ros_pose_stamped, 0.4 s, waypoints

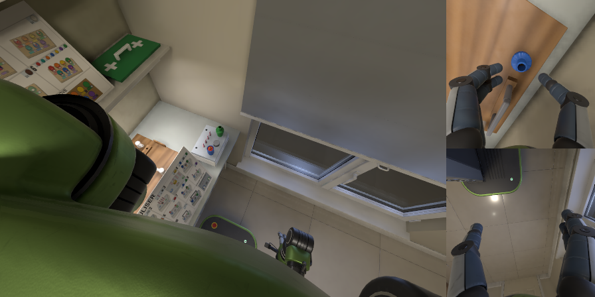R 151 -219 70, 11 0 -99, 99 0 11, 126, tips 0 -75 146, 12 74 147, -12 74 147. L 30 779 88, 0 0 -100, -34 94 0, 59, tips 0 39 145, 12 -37 146, -12 -38 146. Base. Head 25 62. Camera 88 29 991, 43 20 -88, 42 -91 0
right_pose: {position: {x: 0.1514, y: -0.2186, z: 0.0700}, orientation: {x: 0.705, y: 0.708, z: 0.038, w: 0.039}}
right_gripper: {position: 0.1261}
right_thumb: {thumb_x: 0.0000, thumb_y: -0.0749, thumb_z: 0.1456}
right_index: {index_x: 0.0115, index_y: 0.0737, index_z: 0.1467}
right_middle: {middle_x: -0.0115, middle_y: 0.0737, middle_z: 0.1467}
left_pose: {position: {x: 0.0297, y: 0.7789, z: 0.0876}, orientation: {x: -0.170, y: 0.985, z: 0.000, w: 0.001}}
left_gripper: {position: 0.0594}
left_thumb: {thumb_x: 0.0000, thumb_y: 0.0389, thumb_z: 0.1453}
left_index: {index_x: 0.0115, index_y: -0.0374, index_z: 0.1461}
left_middle: {middle_x: -0.0115, middle_y: -0.0378, middle_z: 0.1463}
base: {forward: 0.0000, left: 0.0000, turn_left: 0.000}
head: {pan: 0.436, tilt: 1.082}

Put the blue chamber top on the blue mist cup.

right_pose: {position: {x: 0.1514, y: -0.2184, z: 0.0700}, orientation: {x: 0.705, y: 0.708, z: 0.038, w: 0.038}}
right_index: {index_x: 0.0115, index_y: 0.0736, index_z: 0.1468}
right_middle: {middle_x: -0.0115, middle_y: 0.0736, middle_z: 0.1468}
left_pose: {position: {x: 0.0277, y: 0.7815, z: 0.0245}, orientation: {x: -0.163, y: 0.987, z: -0.002, w: 0.000}}
left_gripper: {position: 0.0598}
left_thumb: {thumb_x: 0.0000, thumb_y: 0.0391, thumb_z: 0.1453}
left_index: {index_x: 0.0115, index_y: -0.0377, index_z: 0.1462}
left_middle: {middle_x: -0.0115, middle_y: -0.0382, middle_z: 0.1463}
head: {pan: 0.437, tilt: 1.082}
